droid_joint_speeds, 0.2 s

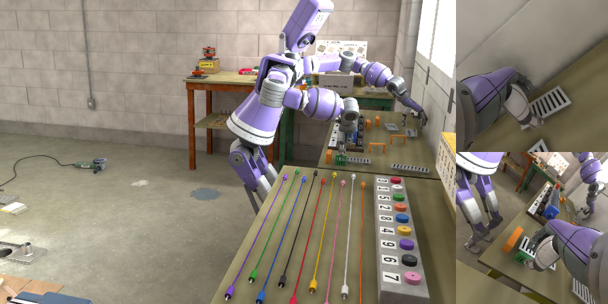R joints 101 89 -90 112 122 -67 -80, 345 -316 950, 0 0 -100, -2 100 0, 23, tips 15 27 124, 23 66 125, 7 66 125, -10 40 66. L joints 122 42 -120 73 80 -36 37, 663 261 941, 0 0 -100, -100 8 0, 67, tips 15 -6 124, 24 -88 126, 6 -88 126, -10 -40 66. Torso joints 450. Base. Camera 400 -2085 1499, -28 91 -31, 96 29 0

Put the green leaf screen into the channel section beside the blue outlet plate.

[-0.13, -0.05, -0.08, -0.05, -0.04, 0.17, -0.11, 0.79, 0.002, 0.014, 0.002, 0.000, -0.010, 0.001, 0.000, -0.014, 0.003, 0.000, 0.000, 0.000, 0.00, 0.00, 0.00, 0.01, 0.00, 0.00, 0.00, 0.29, 0.000, 0.000, 0.000, 0.000, 0.000, 0.000, 0.000, 0.000, 0.000, 0.000, 0.000, 0.000, 0.000, 0.000, 0.000, 0.00]
